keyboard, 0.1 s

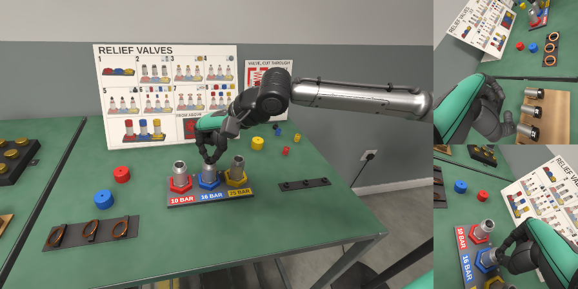R 0 330 364, -3 100 2, -83 -4 56, 0, tips 15 35 124, 17 54 125, 6 45 63, -10 42 56, -22 41 51. L -503 280 200, 0 100 0, -62 0 -79, 13, tips 17 -27 107, 17 -67 108, 6 -43 74, -10 -41 66, -22 -40 59. Base. Head -22 31. Camera 432, 4 63 78, 100 -6 0

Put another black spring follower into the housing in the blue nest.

R> thumb -1 -4 1 index 0 4 1
